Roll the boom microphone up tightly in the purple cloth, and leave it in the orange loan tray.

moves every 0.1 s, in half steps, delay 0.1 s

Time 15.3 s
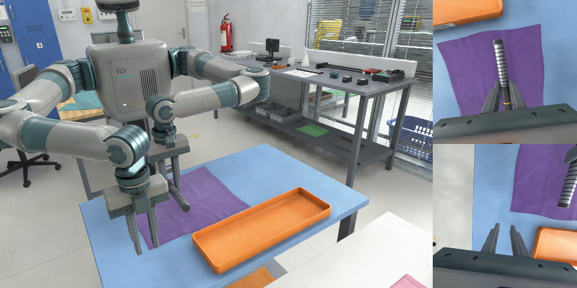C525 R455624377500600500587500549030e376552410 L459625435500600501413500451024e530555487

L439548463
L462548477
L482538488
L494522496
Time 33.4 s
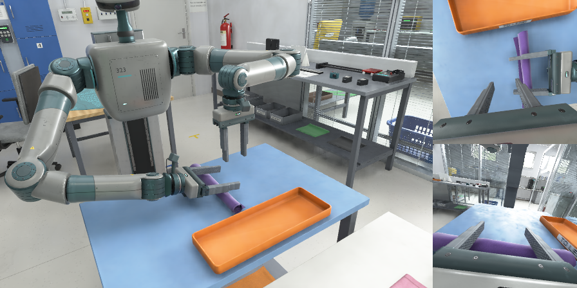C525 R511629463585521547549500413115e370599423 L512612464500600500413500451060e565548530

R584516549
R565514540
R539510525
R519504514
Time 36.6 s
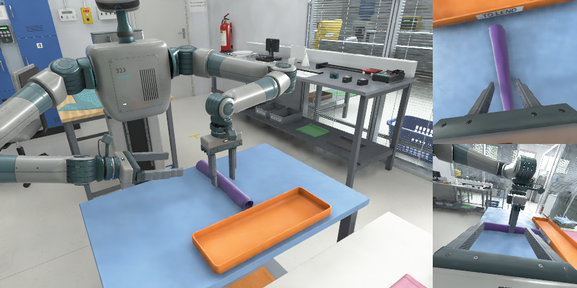C525 R464607449585523547549500413115e322581423 L501633458500600501413500451060e559560520

hold
hold
L501500502
L501500502498500501492
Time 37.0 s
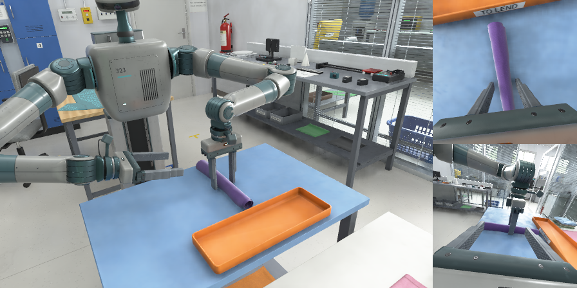C525 R464607449585523547549500413115e322581423 L501635458500600500413500451060e559561520

hold
L499498503500500500492
hold
L498498501500500500492
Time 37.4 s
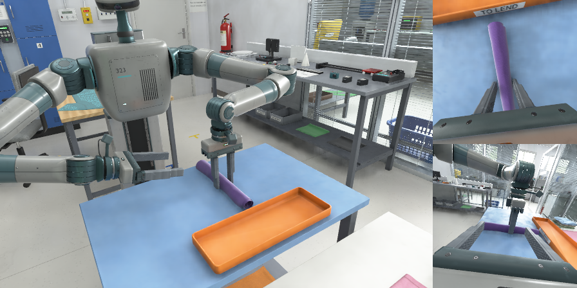C525 R464607449585523547549500413115e322581423 L501635458500600500413500451044e559561520

hold
L501498502500500500492
L501498502
L501498502500500500492
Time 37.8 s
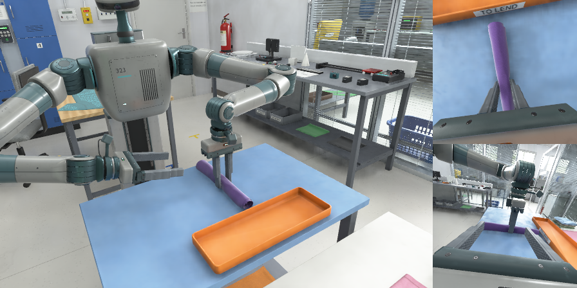C525 R464607449585523547549500413115e322581423 L501635458500600500413500451030e559561520

hold
L499498503500500500492
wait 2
L501476502
L500452500
L505426491500494500500
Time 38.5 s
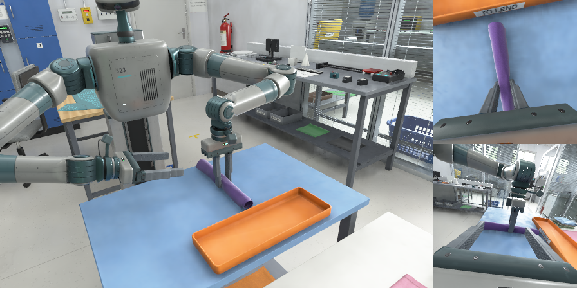C525 R464607449585523547549500413115e322581423 L501632458500600500413500451029e559560520

L511416480500486500500
L521430463500466500500
L529454446500444500500e487470475
L537478432500428500500
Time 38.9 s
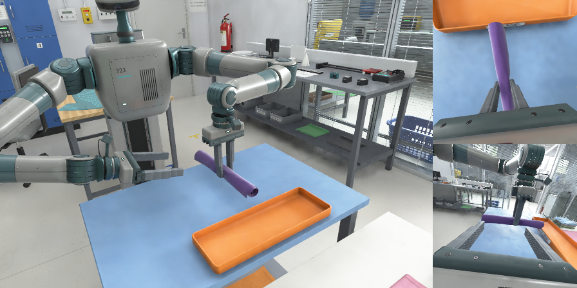C525 R464607449585523547549500413115e322581423 L504622454500600500419500441029e559555519

L539490423499422498500
L544496419497420499500
L543498417497420499500
L545498416497418499500
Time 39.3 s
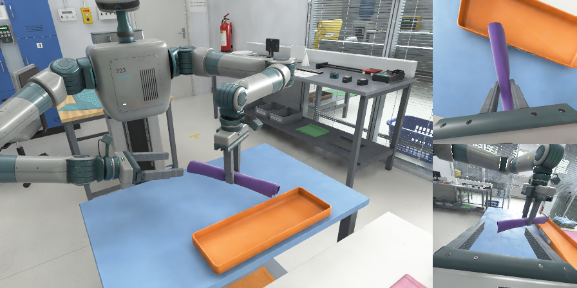C525 R464607449585523547549500413115e322581423 L511620439499600501457500410029e555553512

L545498416499418498500
L545498416499418498500
L545498416497420499500
L545498416497420499500
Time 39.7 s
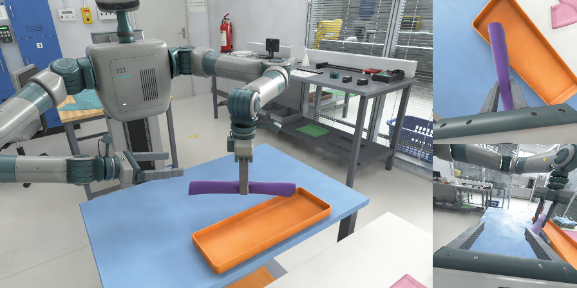C525 R464607449585523547548500413115e322581423 L518621425499600501503501400029e549553504

L543500417497420499500
L541502422499428498500
L539506427499440498500
L534514436499460498500
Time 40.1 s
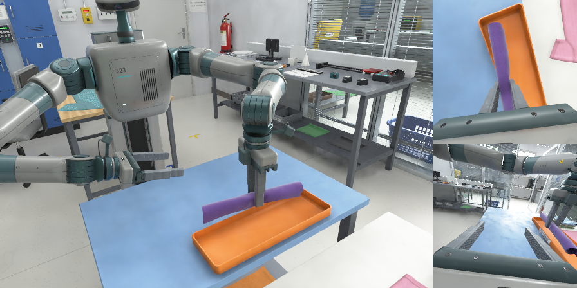C525 R464607449585523547548500413115e322581423 L525621412499600501543501410029e540553495

L529518446
L520516465
hold
R502498504
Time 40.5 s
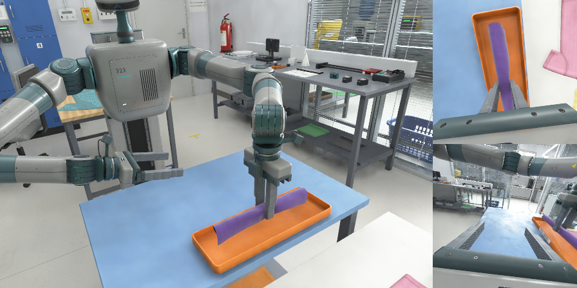C525 R464607449585523547549500413115e322581423 L528624404499600501551501414029e534554490

hold
L501496502
hold
hold
hold
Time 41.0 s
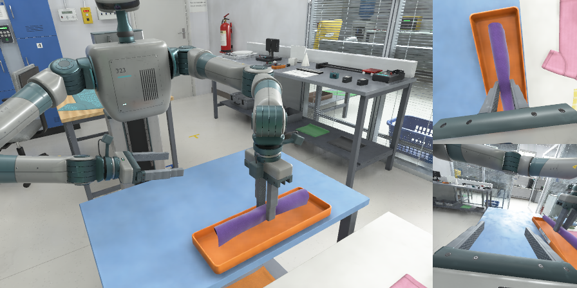C525 R464607449585523547549500413115e322581423 L529624404500600501551501414029e533554489

L499500503
L498518505
L498538505
L504546498
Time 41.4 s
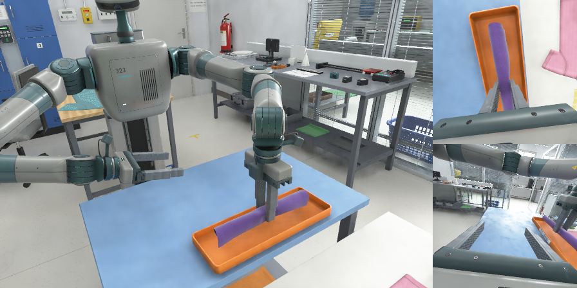C525 R464607449585523547549500413115e322581423 L529627404500600500551501414029e533555489

L511542489
L514532481
L513520479497500499500
L510510487
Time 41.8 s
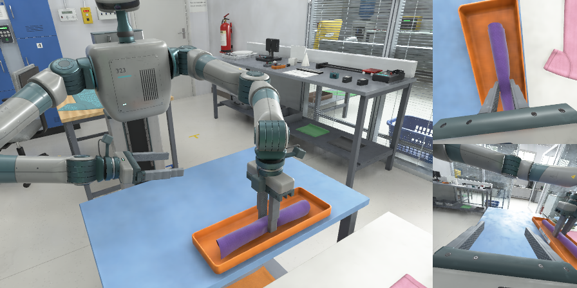C525 R464607449585523547549500413115e322581423 L530633401499600501551501414029e529558487

hold
L503500501
hold
hold
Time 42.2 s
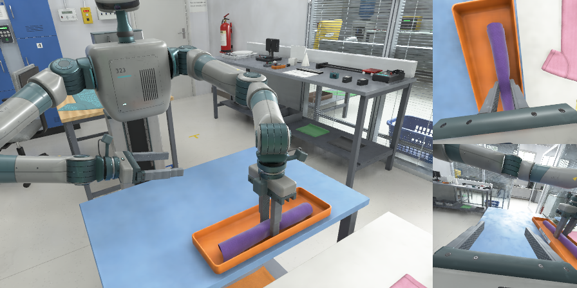C525 R464607449585523547549500413115e322581423 L531634400500600500551500414029e527559486

hold
L499500503500500500515
hold
hold
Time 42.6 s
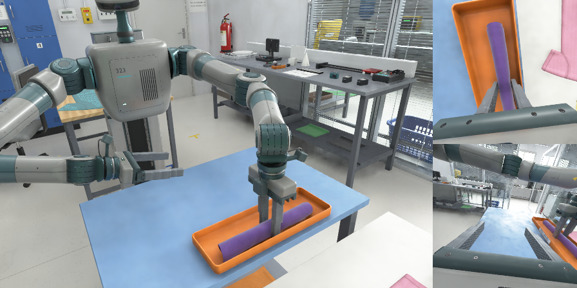C525 R464607449585523547549500413115e322581423 L531634400500600500551500414045e527559485

L500498504
L500496504
L500480504
L500458504
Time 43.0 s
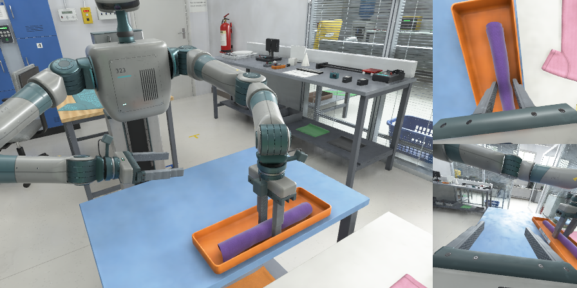C525 R464607449585523547549500413115e322581423 L531634400500600500551500414044e527559485

L500428504
L499406507500500500536
L493394520
L489392540
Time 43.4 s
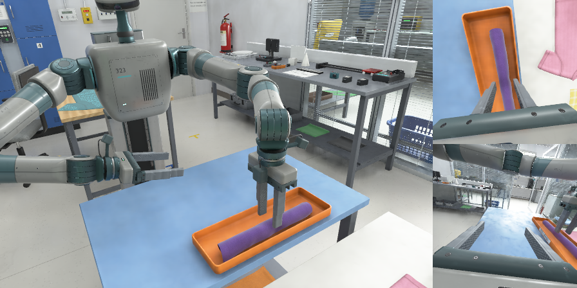C525 R464607449585523547549500413115e322581423 L531621400500600500551500414079e529552486

L478398566
L469408587
L469424591
L471440582
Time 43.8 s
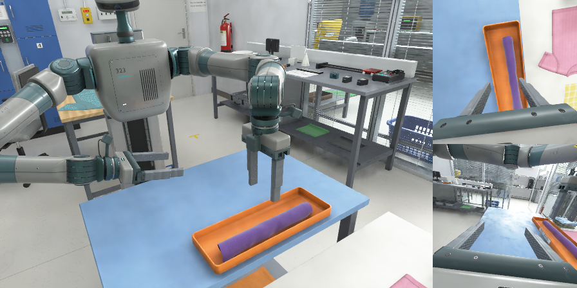C525 R464607449585523547549500413115e322581423 L527607410501600499551499414080e538546493

L480460556
L488478533
hold
hold
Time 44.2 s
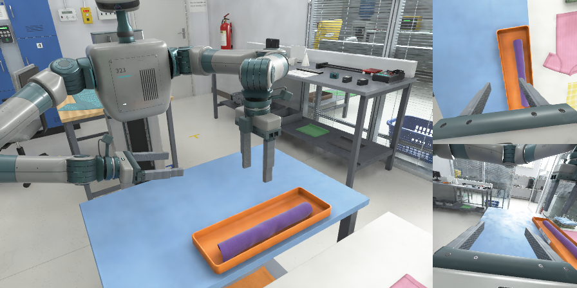C525 R464607449585523547549500413115e322581423 L524600419501600499551499414080e546542501

hold
hold
hold
hold
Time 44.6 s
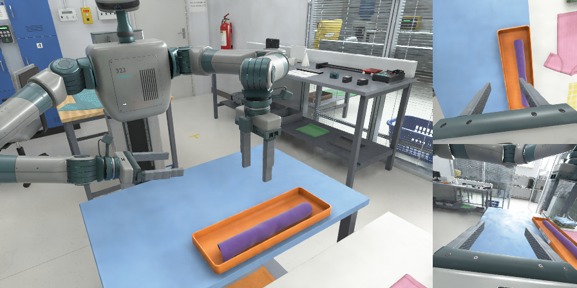C525 R464607449585523547549500413115e323581423 L524600419500600500551500414080e546542501

hold
hold
hold
hold
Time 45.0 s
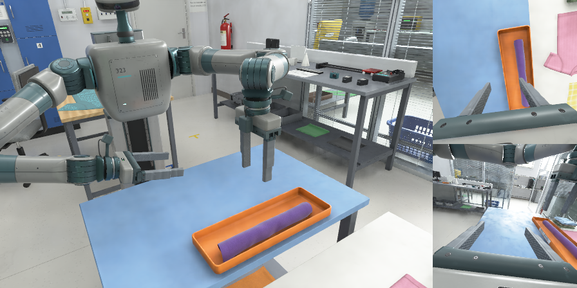C525 R464607449585523547549500413115e322581423 L524600419500600500551500414080e546542501

done
